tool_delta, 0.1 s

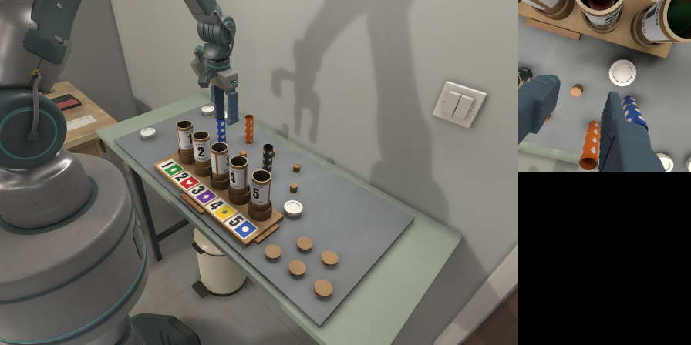R -101 494 875, 0 100 -2, -69 2 72, 45. Base. Camera 667, 2 63 77, 100 -3 0

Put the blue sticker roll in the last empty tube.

R476544513498499500500 B500500500
